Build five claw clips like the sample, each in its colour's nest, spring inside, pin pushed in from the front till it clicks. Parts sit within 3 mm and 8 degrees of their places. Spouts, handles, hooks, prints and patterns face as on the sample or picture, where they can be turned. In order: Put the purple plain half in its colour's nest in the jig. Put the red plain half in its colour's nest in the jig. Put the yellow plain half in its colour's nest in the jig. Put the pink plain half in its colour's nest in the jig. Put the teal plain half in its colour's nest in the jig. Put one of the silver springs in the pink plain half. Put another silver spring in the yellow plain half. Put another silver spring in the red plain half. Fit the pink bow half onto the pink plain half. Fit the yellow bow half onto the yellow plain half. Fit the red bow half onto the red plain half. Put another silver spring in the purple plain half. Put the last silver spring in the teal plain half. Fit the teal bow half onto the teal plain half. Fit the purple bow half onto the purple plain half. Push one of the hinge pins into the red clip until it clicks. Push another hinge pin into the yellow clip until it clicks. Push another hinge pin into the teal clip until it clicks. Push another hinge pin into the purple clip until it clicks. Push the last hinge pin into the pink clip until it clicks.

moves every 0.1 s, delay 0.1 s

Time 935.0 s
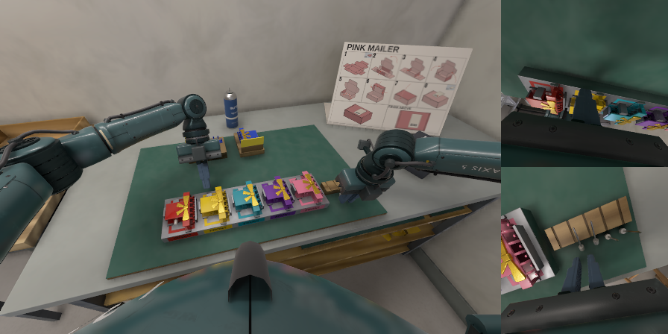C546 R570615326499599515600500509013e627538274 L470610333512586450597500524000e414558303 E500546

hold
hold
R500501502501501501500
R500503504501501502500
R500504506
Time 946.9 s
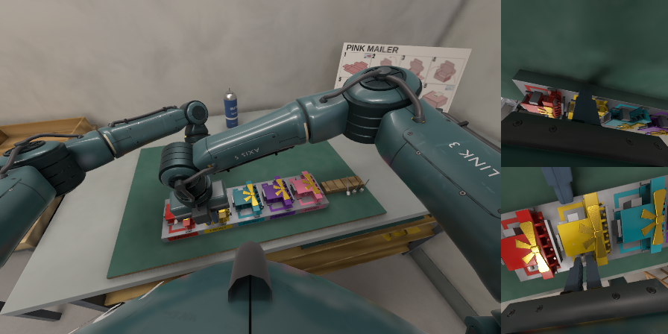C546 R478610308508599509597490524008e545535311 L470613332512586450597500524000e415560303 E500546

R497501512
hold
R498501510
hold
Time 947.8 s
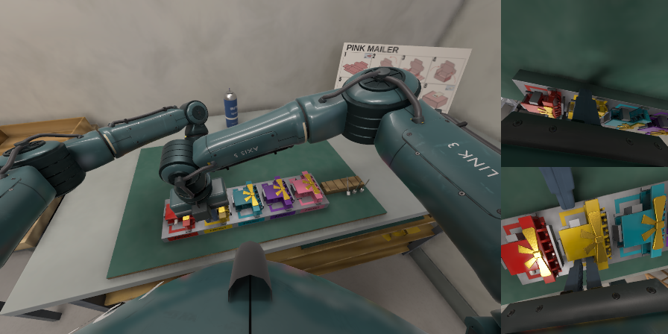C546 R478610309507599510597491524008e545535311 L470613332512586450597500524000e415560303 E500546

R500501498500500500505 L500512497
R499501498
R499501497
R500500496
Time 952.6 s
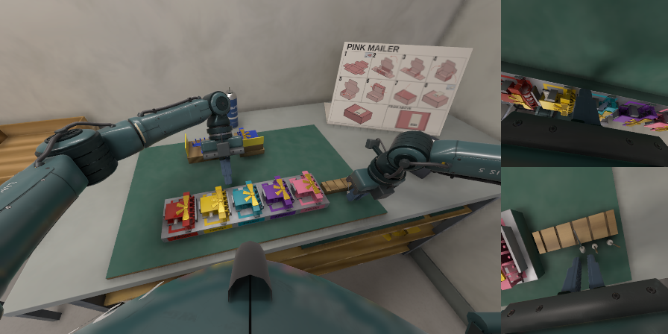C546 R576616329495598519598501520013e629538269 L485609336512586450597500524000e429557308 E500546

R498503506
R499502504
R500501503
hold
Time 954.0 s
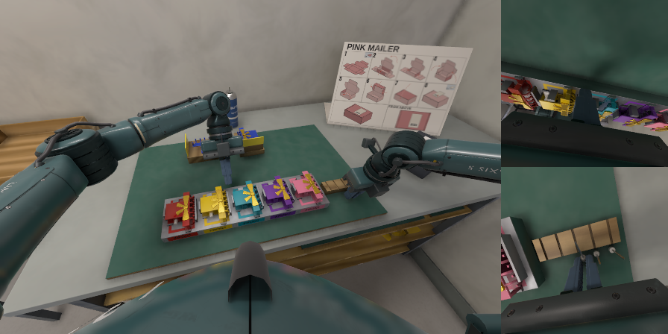C546 R576617331496598517598500520008e628538271 L485609336512586450597500524000e429557308 E500546

R499497487488499497500
R499498485482499496500
R499500483477499495500
R499500483473498494500
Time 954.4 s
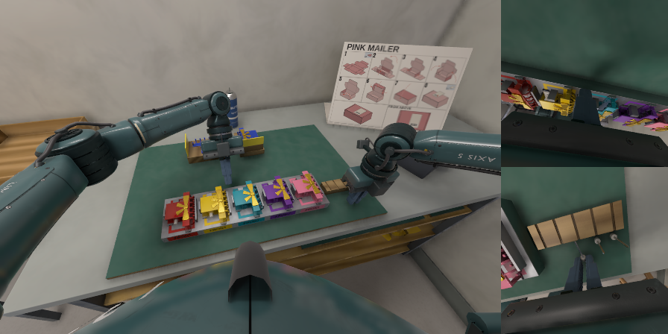C546 R575616325501600497598500521008e626537275 L485609336512586450597500524000e429557308 E500546

R499500484471498493500
R499500487472499493500e472502533
R500501490475500494500e473503528
R500501494482500496500
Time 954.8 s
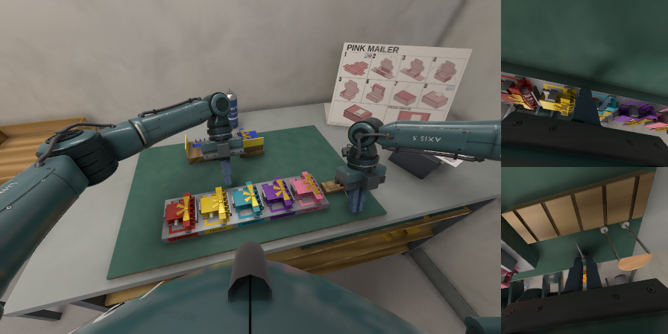C546 R575617319511589457597500523008e615538289 L485610336512586450597500524000e429558308 E500546

R500500497489499497510
R500500499495499499506
hold
hold
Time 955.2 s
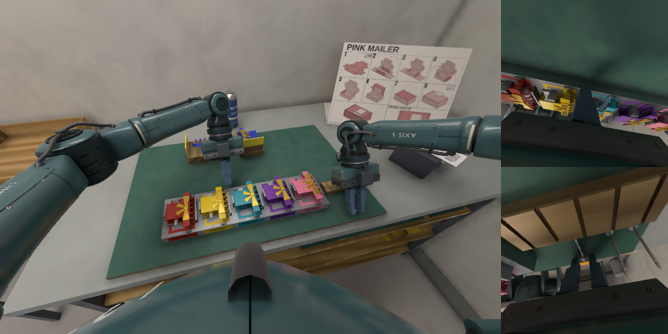C546 R575616318514582444597501524014e608539295 L485610336512586450597500524000e429557308 E500546

R500500500501500500500
R500499500504500500500
R500499500509500502500
R500499500516500504500
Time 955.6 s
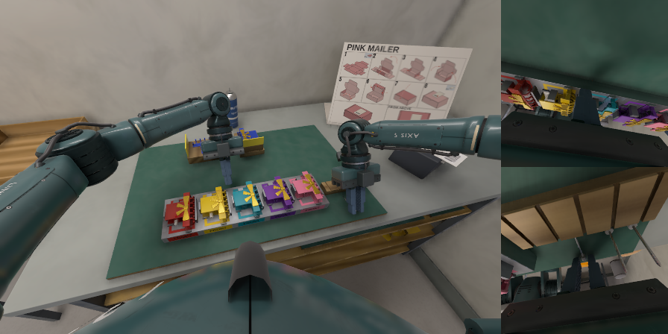C546 R575616317514584447597500525014e609539294 L485610336512586450597500524000e429557308 E500546

R501499500522501505500
R500499500525501506500
R500500500525500506500
R499501500521499506500
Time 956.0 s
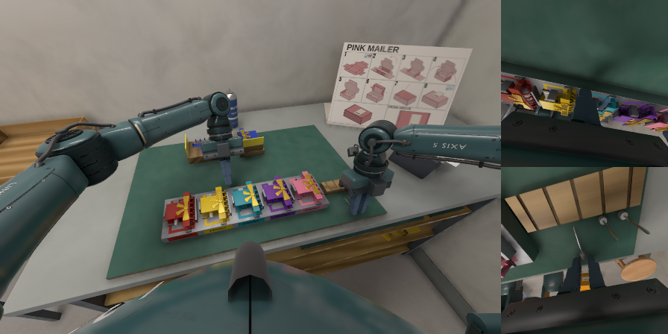C546 R575616318505598482597499524014e623536279 L485610336512586450597500524000e429558308 E500546

R499501500516500505500
R500501500510500503500
R500501500505500501500
R500501500502500500500
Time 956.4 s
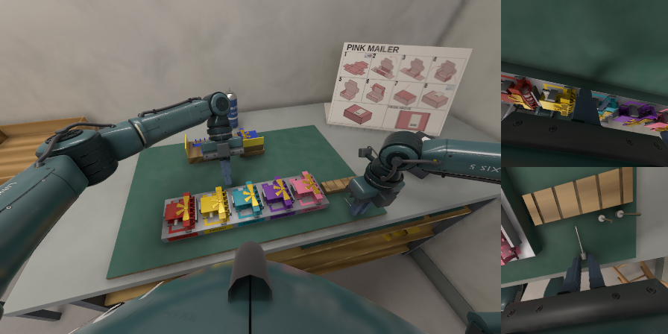C546 R575616318500600500597500524014e628537271 L485610336512586450597500524000e429558308 E500546

hold
hold
R500501501500499500500
R501502501
R501503501500499500500
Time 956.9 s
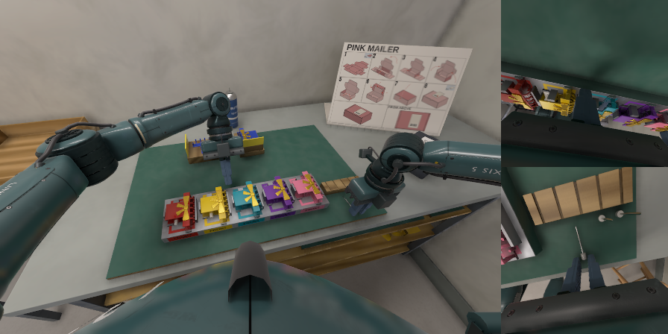C546 R575617318500600500597500524014e628537271 L485610336512586450597500524000e429557308 E500546

R500504500
hold
R500501500
R500500500500500500486
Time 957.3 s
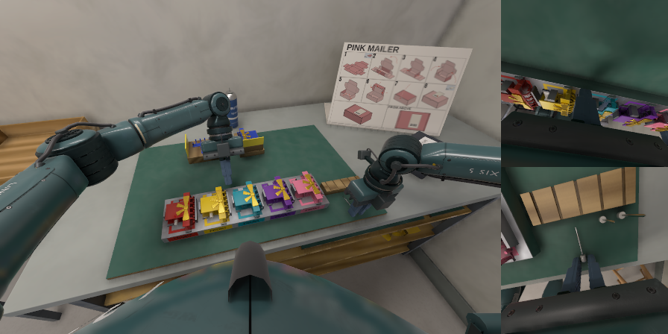C546 R575618318500600500597500525014e628538271 L485610336512586450597500524000e429557308 E500546

hold
R500500500
hold
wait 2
R498490500
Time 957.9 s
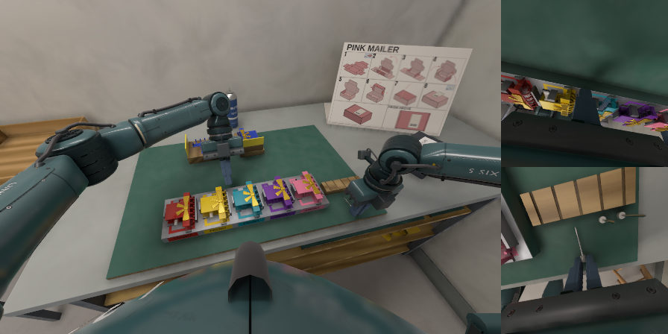C546 R575618318500600500597500525008e628538271 L485610336512586450597500524000e429557308 E500546

R495478499
R485466497e497486503
R472460494501500499500
R458464490
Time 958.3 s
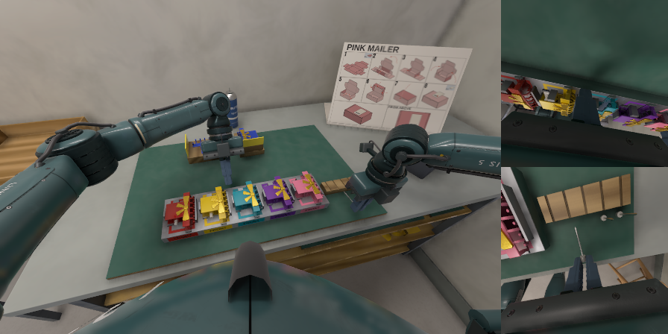C546 R572609317500600501597500525008e628535271 L485610336512586450597500524000e429557308 E500546

R447474488501500499500
R442487487502501499500
R440496486502501499500e458486544 L500501500
R440500486502500499500 L500504499
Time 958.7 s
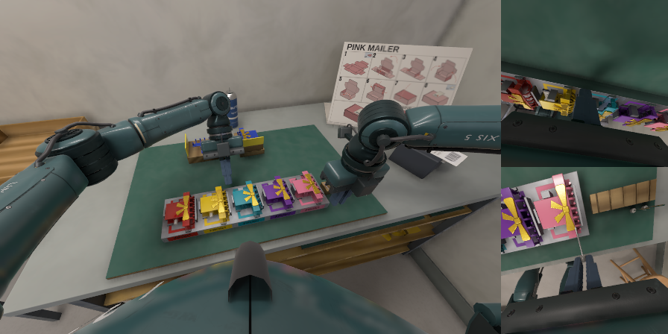C546 R547597311503600504597496525008e613526289 L485609336512586450597500524000e429557308 E500546

R440500486502500499500 L500507497
R440501486502500499500 L501508497
R441500486502500499500e438494530 L501507498
R445502487502501499500e440496523 L500506498
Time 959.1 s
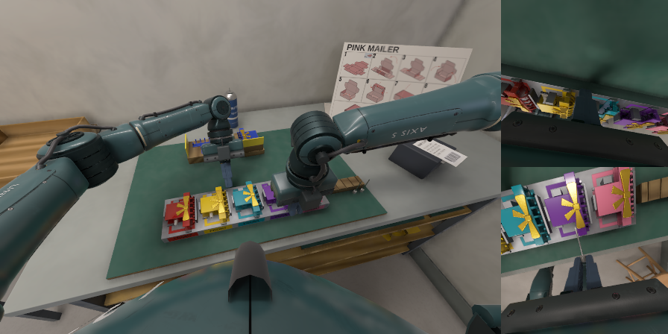C546 R525598306505600506597493525008e594524302 L485612336512586450597500524000e429559307 E500546

R453507489e448503516 L500506498
R466518492501500500500e460510511 L500508498
R479526496 L500511497
R491525499 L500512497
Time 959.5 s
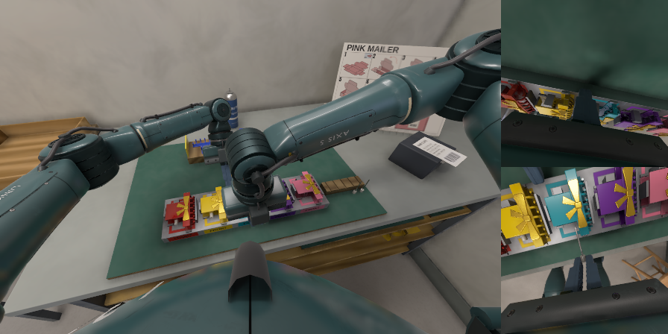C546 R503603301507599509597491524008e568527311 L486613336513586450597500524000e429560307 E500546

R498519501
R500511501
R500505501
hold
